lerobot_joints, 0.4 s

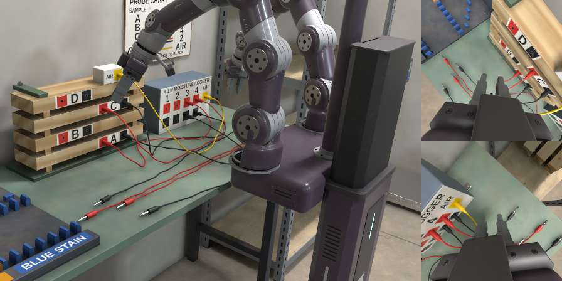R joints 17 24 4 110 -19 23 36, 489 -348 136, 29 -22 -93, -60 -80 0, 24. L joints 4 -1 12 111 -29 37 59, 450 282 243, 36 32 -88, 68 -74 0, 24. Torso joints 609. Base. Camera -514 1204 651, 53 -76 -37, -80 -60 7
{"right_j1.pos": 16.9, "right_j2.pos": 23.9, "right_j3.pos": 4.1, "right_j4.pos": 109.6, "right_j5.pos": -18.6, "right_j6.pos": 23.1, "right_j7.pos": 36.0, "right_grip.pos": 25, "left_j1.pos": 4.0, "left_j2.pos": -0.6, "left_j3.pos": 12.4, "left_j4.pos": 111.4, "left_j5.pos": -29.5, "left_j6.pos": 37.0, "left_j7.pos": 59.2, "left_grip.pos": 25, "t1.pos": 608.8, "forward.pos": 0.0, "left.pos": 0.0, "turn_left.pos": 0.0}

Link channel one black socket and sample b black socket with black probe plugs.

{"right_j1.pos": 17.2, "right_j2.pos": 22.3, "right_j3.pos": 6.4, "right_j4.pos": 109.8, "right_j5.pos": -28.8, "right_j6.pos": 26.7, "right_j7.pos": 59.6, "right_grip.pos": 25, "left_j1.pos": 7.9, "left_j2.pos": -1.1, "left_j3.pos": 17.4, "left_j4.pos": 113.8, "left_j5.pos": -37.6, "left_j6.pos": 38.0, "left_j7.pos": 80.5, "left_grip.pos": 25, "t1.pos": 608.8, "forward.pos": 0.2, "left.pos": 0.0, "turn_left.pos": 0.0}
